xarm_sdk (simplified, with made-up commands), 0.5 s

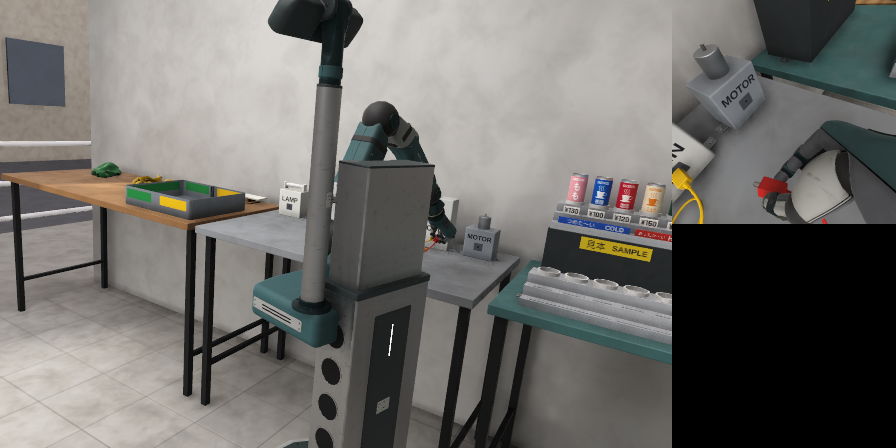R 123 -579 885, 62 -42 -66, -77 -46 -44, 5, tips 16 33 124, 16 60 125, 7 45 63. Base. Camera -824 899 1293, 68 -70 -22, -70 -71 9
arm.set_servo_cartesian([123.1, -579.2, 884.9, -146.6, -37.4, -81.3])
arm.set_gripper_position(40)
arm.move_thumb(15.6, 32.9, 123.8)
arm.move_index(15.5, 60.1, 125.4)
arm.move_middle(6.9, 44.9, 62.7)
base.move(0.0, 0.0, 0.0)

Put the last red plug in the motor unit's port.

arm.set_servo_cartesian([47.3, -665.4, 877.1, -136.8, -28.6, -106.7])
arm.set_gripper_position(0)
arm.move_thumb(18.5, 60.2, 112.8)
arm.move_index(20.5, 33.1, 113.4)
arm.move_middle(6.8, 45.0, 62.8)
